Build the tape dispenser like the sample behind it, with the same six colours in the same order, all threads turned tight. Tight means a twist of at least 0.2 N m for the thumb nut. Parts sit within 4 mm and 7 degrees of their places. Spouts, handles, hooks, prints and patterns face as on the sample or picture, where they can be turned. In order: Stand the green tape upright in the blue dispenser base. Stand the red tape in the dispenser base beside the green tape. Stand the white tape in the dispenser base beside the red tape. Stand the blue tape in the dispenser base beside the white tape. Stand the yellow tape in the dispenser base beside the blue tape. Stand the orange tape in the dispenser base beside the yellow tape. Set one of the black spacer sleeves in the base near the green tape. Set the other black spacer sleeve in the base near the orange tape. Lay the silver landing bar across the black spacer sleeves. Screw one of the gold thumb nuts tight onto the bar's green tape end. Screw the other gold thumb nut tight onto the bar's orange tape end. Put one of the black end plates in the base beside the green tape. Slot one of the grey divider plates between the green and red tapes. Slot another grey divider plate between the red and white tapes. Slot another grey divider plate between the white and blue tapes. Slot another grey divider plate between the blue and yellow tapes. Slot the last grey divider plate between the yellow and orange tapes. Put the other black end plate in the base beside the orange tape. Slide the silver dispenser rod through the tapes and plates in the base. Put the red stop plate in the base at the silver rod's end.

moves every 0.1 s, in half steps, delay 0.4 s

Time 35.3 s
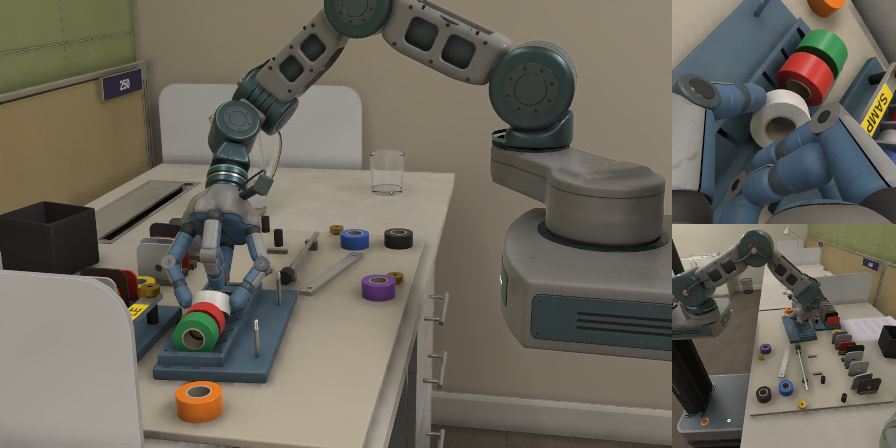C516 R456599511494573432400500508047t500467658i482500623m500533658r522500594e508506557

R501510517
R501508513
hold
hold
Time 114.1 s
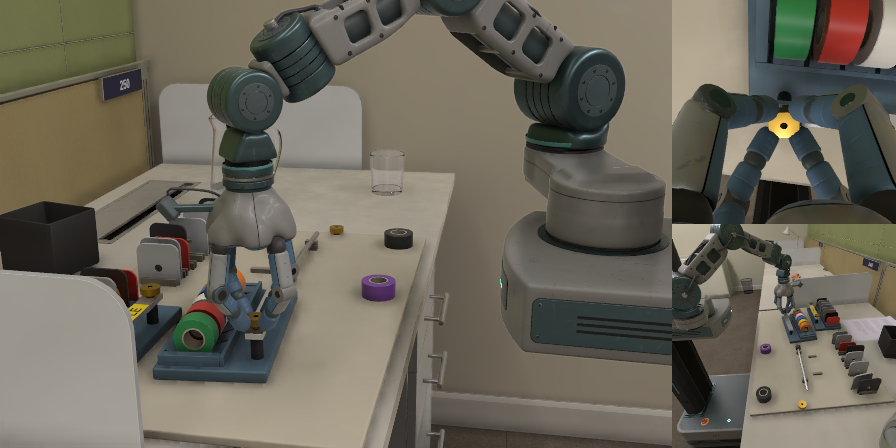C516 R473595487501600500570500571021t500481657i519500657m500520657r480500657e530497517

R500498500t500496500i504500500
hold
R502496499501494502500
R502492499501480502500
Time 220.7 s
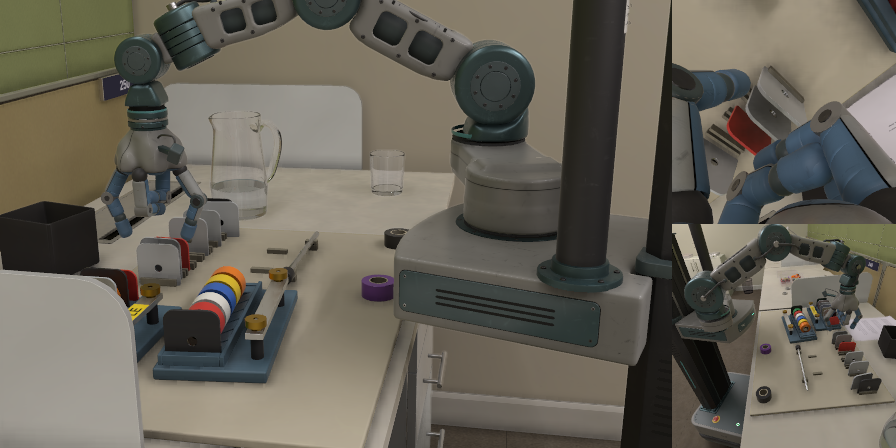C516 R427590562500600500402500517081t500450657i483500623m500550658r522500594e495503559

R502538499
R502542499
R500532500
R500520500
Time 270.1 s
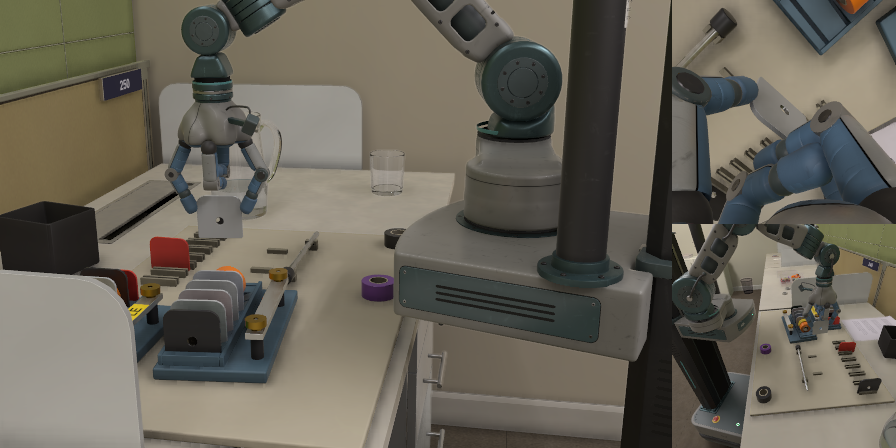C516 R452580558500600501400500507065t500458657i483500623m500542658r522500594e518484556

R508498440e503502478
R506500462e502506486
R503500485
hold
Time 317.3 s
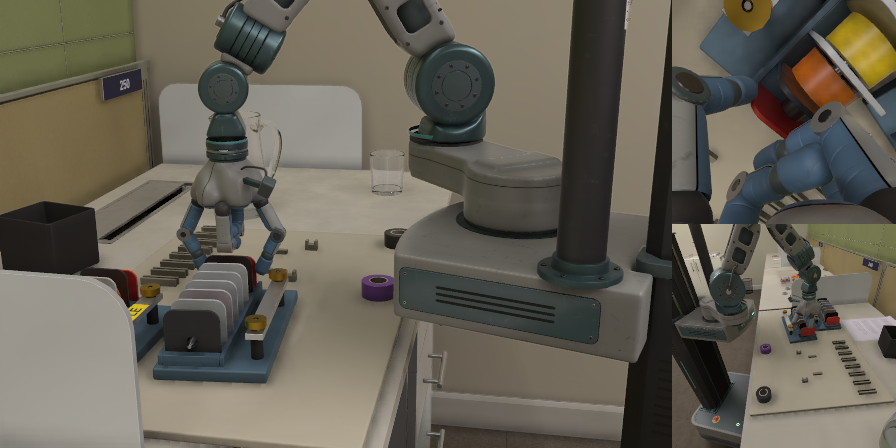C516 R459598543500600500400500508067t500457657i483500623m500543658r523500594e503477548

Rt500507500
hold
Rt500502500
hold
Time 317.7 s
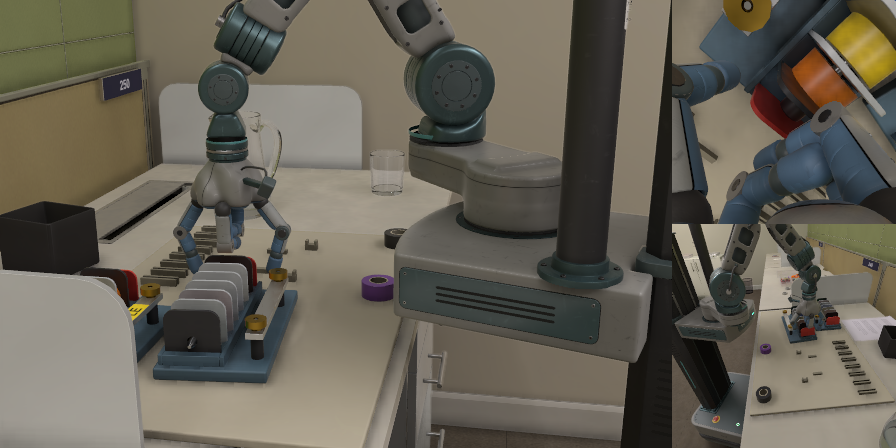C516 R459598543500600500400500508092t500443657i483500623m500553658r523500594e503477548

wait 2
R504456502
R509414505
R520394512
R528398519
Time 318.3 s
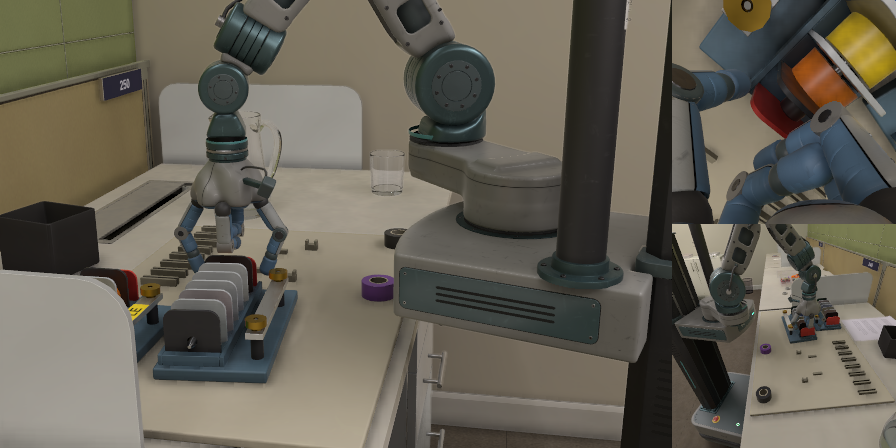C516 R459598543500600500400500508081t500451658i483500623m500550658r523500594e503477548

R532400521
R532406521
R521440514500500497500
hold
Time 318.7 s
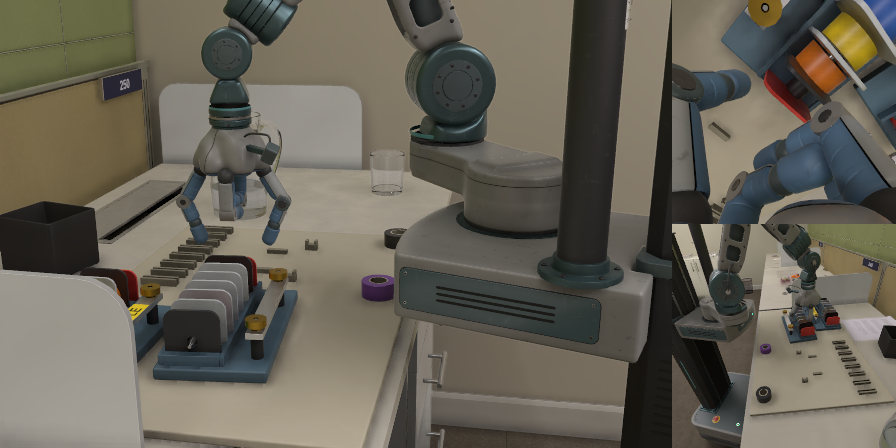C516 R461581545499600500400499508080t500451658i483500623m500550658r523500594e520470550

hold
R500500500
Rt500503500i508500508m500497500r489500529
Rt500491500i554500533m500509500r443500560
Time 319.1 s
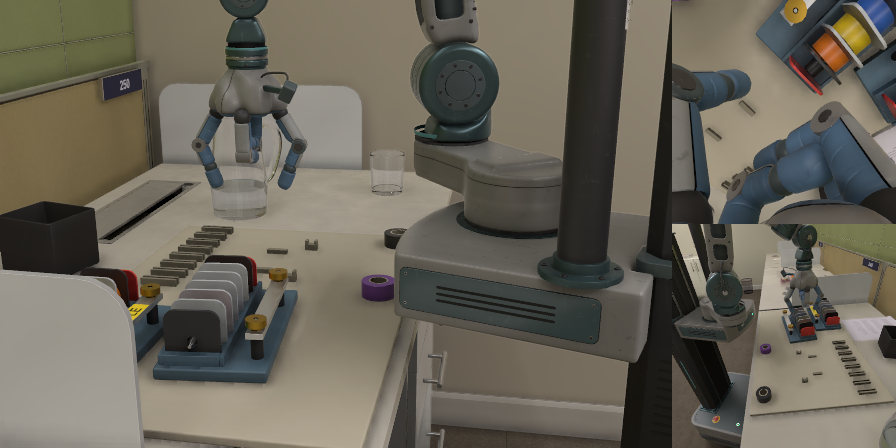C516 R467566548499600500400499508080t500451658i483500623m500550658r523500594e531468551

Rt500478500i579500534m500521500r417500562
Rt500467500i575500521m500528500r402500550
Rt500465499i567500504m500532500r426500516
Rm500522500r456500500
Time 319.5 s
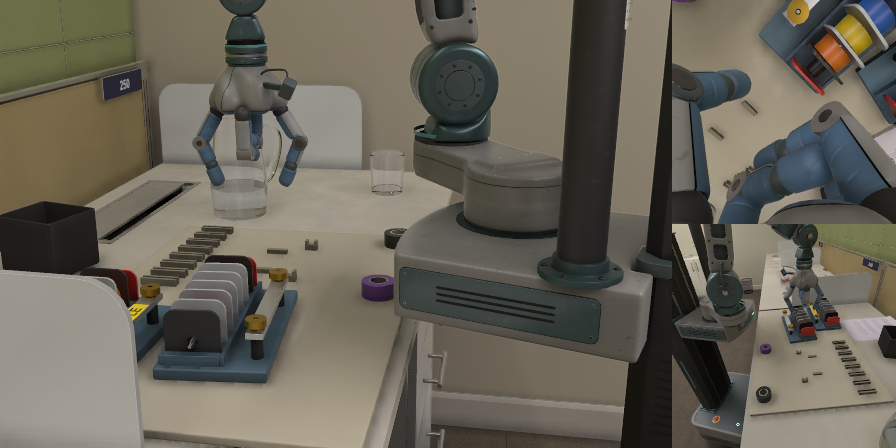C516 R467566548500600500400500508079t500451658i484500624m500549658r522500597e530468551

Rm500512500
Rt500497500m500509499r488500497
Ri503500499m500506499
hold
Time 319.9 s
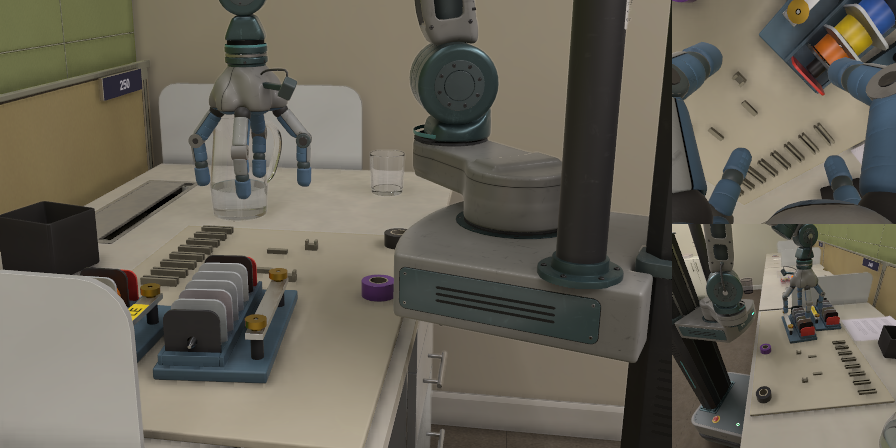C516 R467566548500600500400500508140t500418658i570500661m500576659r431500661e530468551

hold
hold
hold
hold
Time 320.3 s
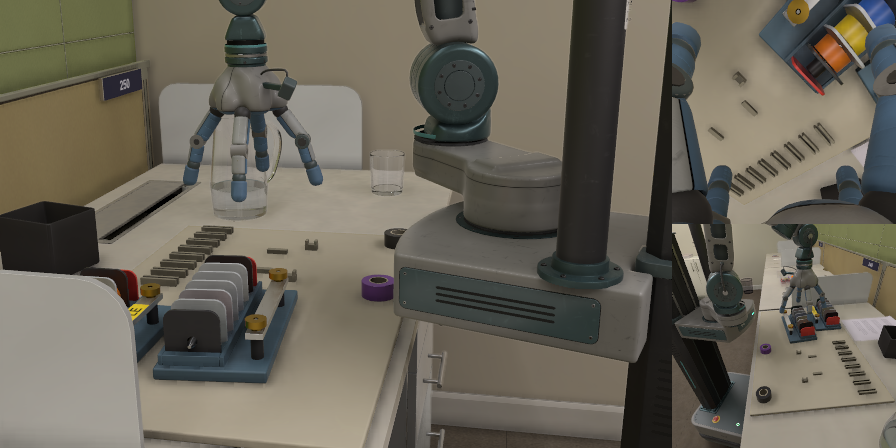C516 R467566548500600500400500508161t500406657i593500658m500592658r408500658e530468551

hold
hold
hold
hold
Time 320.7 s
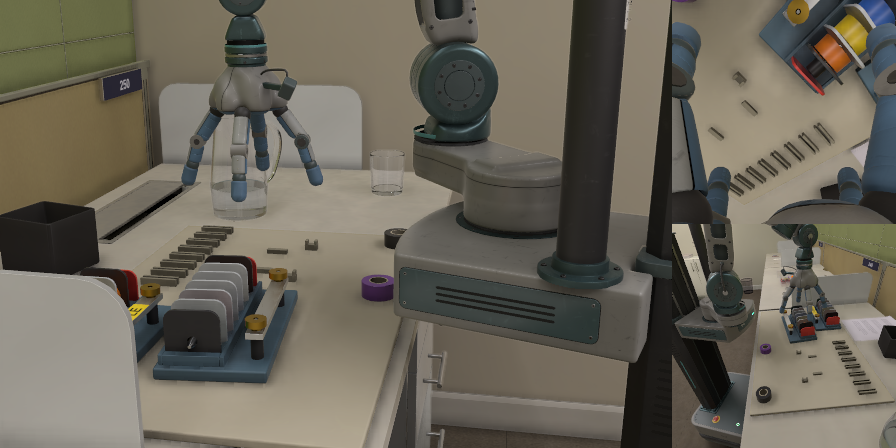C516 R467566548500600500400500508161t500406657i593500658m500594658r407500658e530468551

hold
hold
hold
hold
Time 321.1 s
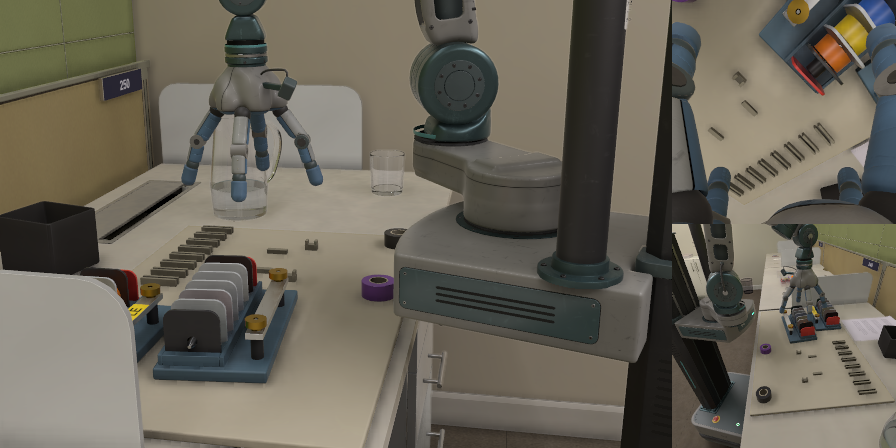C516 R467566548500600500400500508161t500406657i593500658m500594658r407500658e530468551

done
